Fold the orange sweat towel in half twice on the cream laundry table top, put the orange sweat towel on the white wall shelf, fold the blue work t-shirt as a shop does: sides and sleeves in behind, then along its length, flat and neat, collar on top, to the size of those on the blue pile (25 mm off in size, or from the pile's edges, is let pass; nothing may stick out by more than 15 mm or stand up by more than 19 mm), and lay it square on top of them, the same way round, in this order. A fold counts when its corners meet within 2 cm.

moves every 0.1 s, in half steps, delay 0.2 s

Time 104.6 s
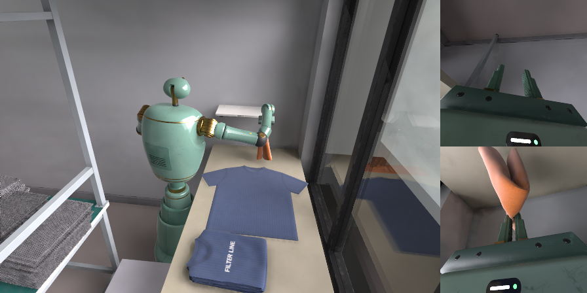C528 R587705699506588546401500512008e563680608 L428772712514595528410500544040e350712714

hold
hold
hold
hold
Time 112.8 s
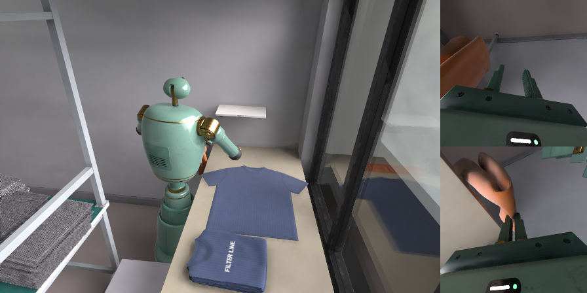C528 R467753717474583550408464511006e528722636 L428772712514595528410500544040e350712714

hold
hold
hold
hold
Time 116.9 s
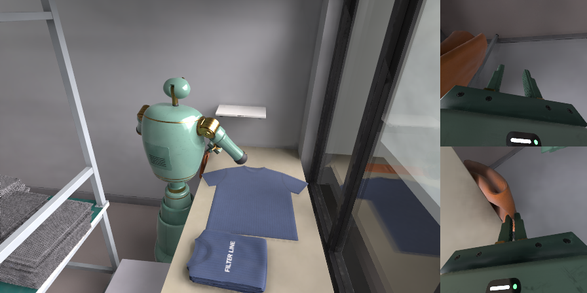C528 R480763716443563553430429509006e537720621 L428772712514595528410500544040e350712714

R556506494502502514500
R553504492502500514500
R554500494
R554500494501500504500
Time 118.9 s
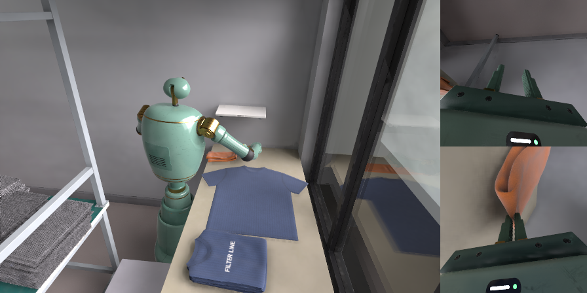C528 R539765710436555554439421508006e547711617 L428772712514595528410500544040e350712714

R548498495
R540500494
R530500498
R522500499
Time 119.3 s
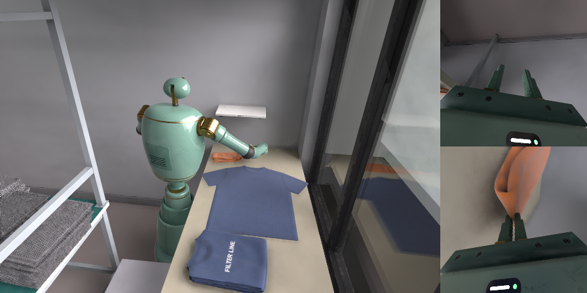C528 R549765709436555554439421509006e547709622 L428772712514595528410500544040e350712714

R512498498
hold
hold
hold
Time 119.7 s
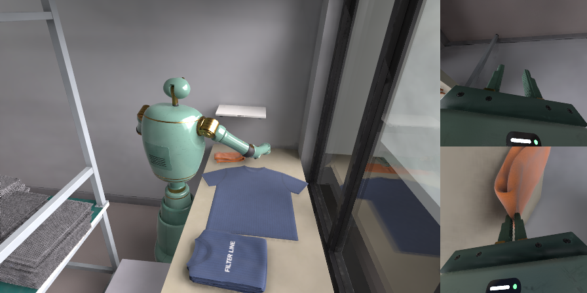C528 R551765709436555554439421509006e547708624 L428772712514595528410500544040e350712714

R500500500500500500505
hold
R500500500502500500503
R500502498
R500502498500500500507
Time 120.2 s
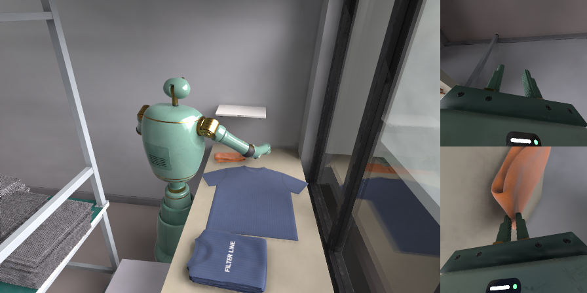C528 R551765709436555554439421509015e547708624 L428772712514595528410500544040e350712714

hold
R500500500
hold
hold
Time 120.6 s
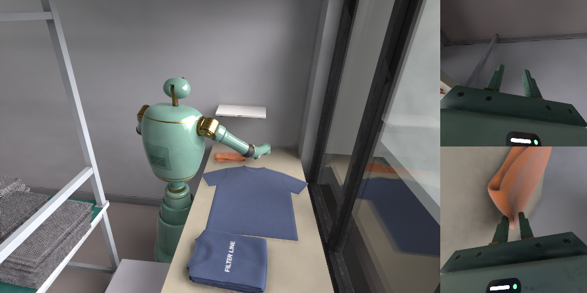C528 R551766709436555554439421508022e547709624 L428772712514595528410500544040e350712714

hold
R516494498
R532490495500500500503
R544486496
R546480495500500498503
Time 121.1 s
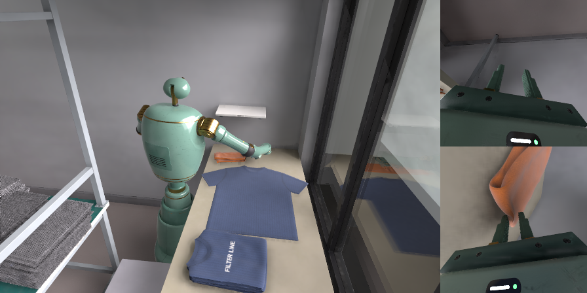C528 R555765708436555554439421508023e547707627 L428772712514595528410500544040e350712714

R526472496498500486500
R502464498497500476500
R483456496496500472500
R471450496498500470504e532468429
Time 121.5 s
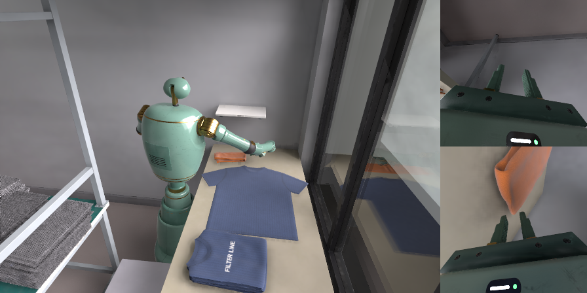C528 R560759708442561553432427509026e551704623 L428772712514595528410500544040e350712714

R461452498497500468500
R457454496496500470503
R453464497498500470500
R451476499498498470500
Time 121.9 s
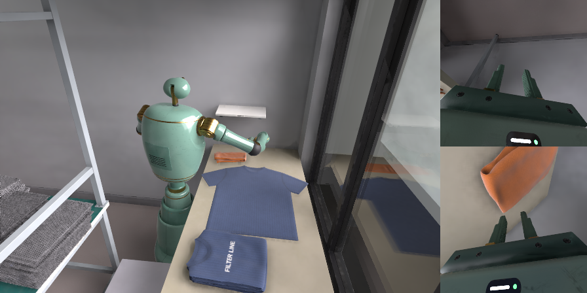C528 R553749707458574552417445511033e557696610 L428772712514595528410500544040e350712714

R447488500496498472500
R444496502497500476500
R436502503497500476500
R428504502497500476504
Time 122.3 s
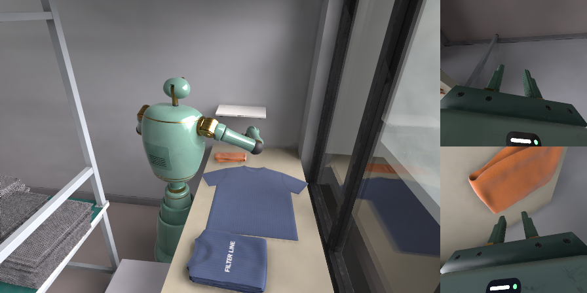C528 R542746708475583550407464512033e558693608 L428772712514595528410500544040e350712714

R422502503499500476500
R418502506498500474500
R416502506496500474500
R416502504497500476500
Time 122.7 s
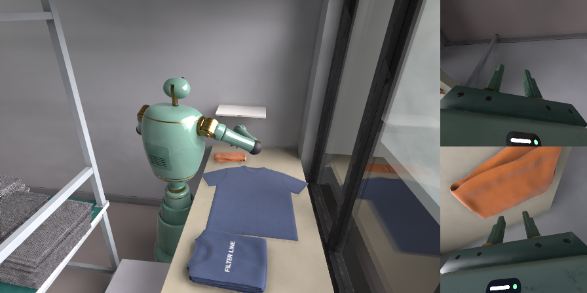C528 R525747708491587549402483512037e556697614 L428772712514595528410500544040e350712714

R418502504497500480500
R420502504498500484503
R420504504499500490500
R420508504
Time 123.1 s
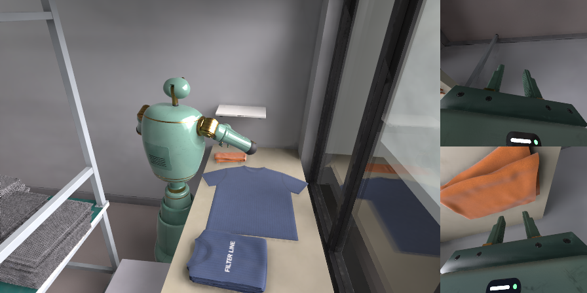C528 R508747710504588547401498513038e549705627 L428772712514595528410500544040e350712714

R428510502
R437508501
R454506501
R468504501
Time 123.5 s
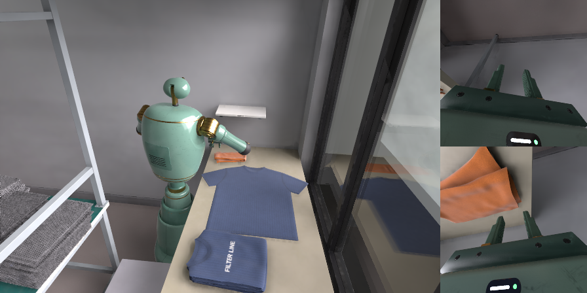C528 R492749710506588547401500513040e541711635 L428772712514595528410500544040e350712714

R482502501
hold
hold
hold
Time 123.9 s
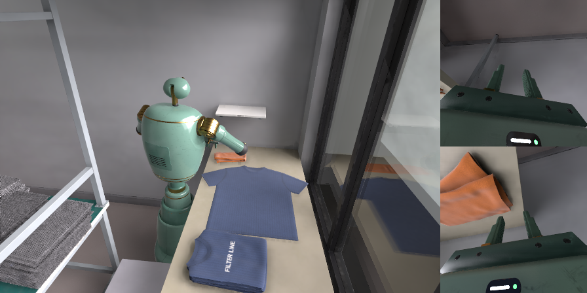C528 R487750711506588547401500513040e538713638 L428772712514595528410500544040e350712714

R507502503
R515504506
R524508511
R528514514500500498497
R531520516
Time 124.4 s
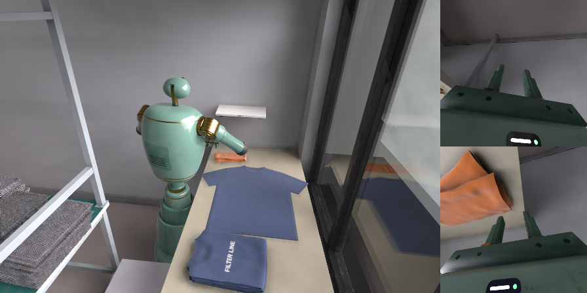C528 R490750712505588547401499513040e539712637 L428772712514595528410500544040e350712714

R531522516
R528526514
R526528512
R522530511
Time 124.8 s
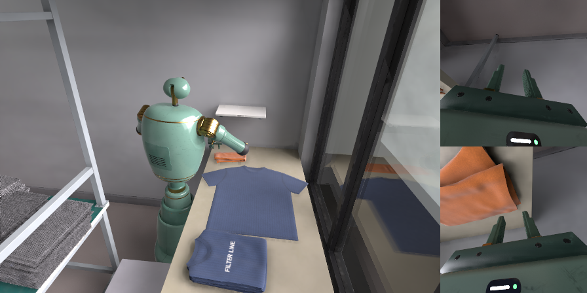C528 R496755715506588546401500512037e540711635 L428772712514595528410500544040e350712714

R518530510
R511532506
R507530505
R503524504
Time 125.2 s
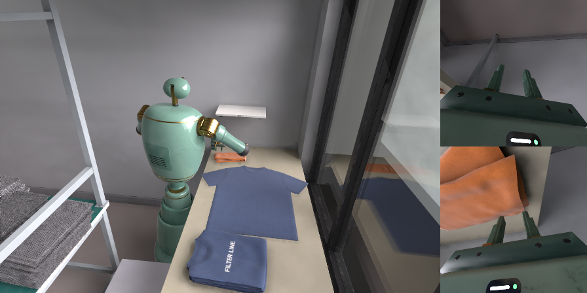C528 R501763718506588546401500513037e540712634 L428772712514595528410500544040e350712714

R502516502
R502508500
R500502500500500500497
hold
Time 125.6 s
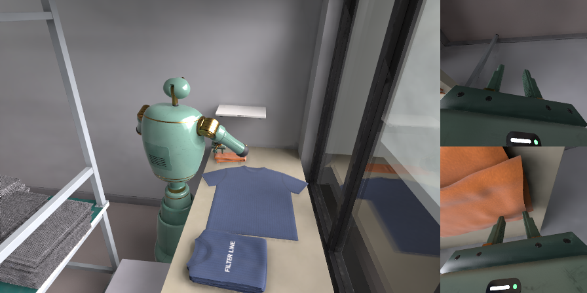C528 R501767718506588546401500512037e539714633 L428772712514595528410500544040e350712714

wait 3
R500500498
R500502498500500502503
R500506500
R500506500500500500500
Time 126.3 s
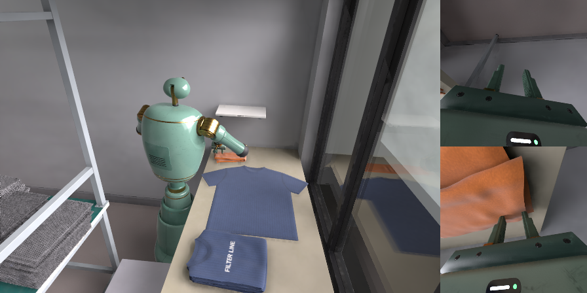C528 R501767718506588546401500512034e539714633 L428772712514595528410500544040e350712714

R500506500500500498497
R500506498
hold
R500504500
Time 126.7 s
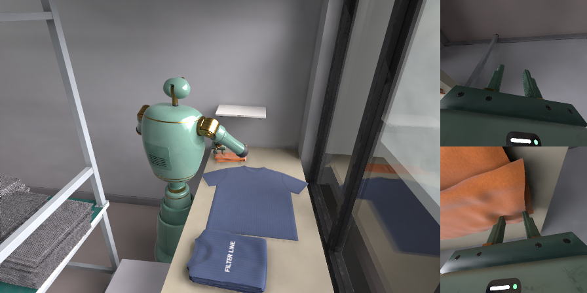C528 R501768718506588546401500512034e539714633 L428772712514595528410500544040e350712714

hold
hold
R500504500500500502500
R500504500500500502503
R500504498
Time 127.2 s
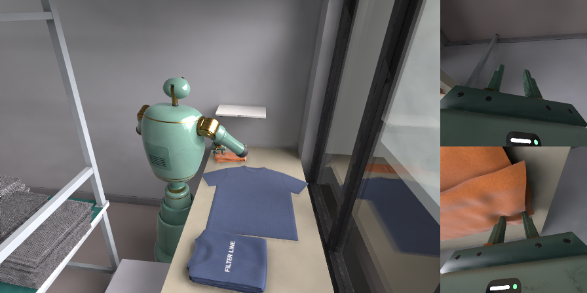C528 R501769718506588547401500512034e539714633 L428772712514595528410500544040e350712714

R500504498500500500497
hold
R500504500
hold
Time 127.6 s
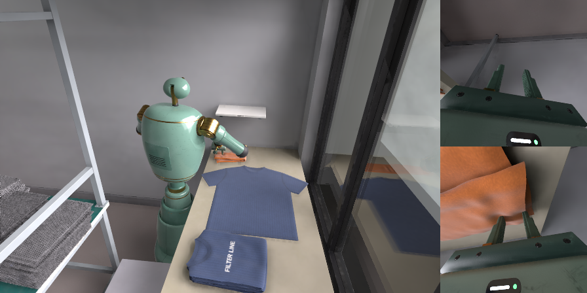C528 R501769718506588547401500512034e539714633 L428772712514595528410500544040e350712714

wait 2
R500504500500500500503
hold
R500504500498500502497
hold
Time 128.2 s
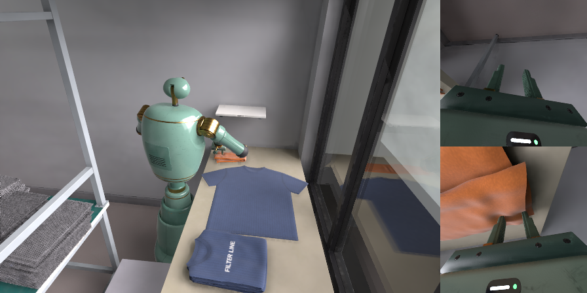C528 R501769718506588547401501512037e539714633 L428772712514595528410500544040e350712714

hold
R500504498500500500500
hold
R500504500500500500496
